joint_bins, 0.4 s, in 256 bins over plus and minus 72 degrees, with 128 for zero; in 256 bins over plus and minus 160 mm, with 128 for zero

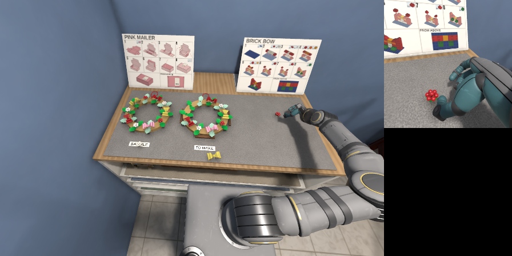R joints 86 71 69 84 -55 21 37, 565 -300 911, 41 46 -78, 74 -67 0, 22, tips 13 15 90, 13 64 91, 5 37 62. Torso joints 541. Base. Camera 12 162 1503, 58 3 -81, 6 -100 0

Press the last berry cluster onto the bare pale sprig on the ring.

108 117 119 119 113 145 123 63 129 129 128 128 127 128 128 128 129 128 128 128 128
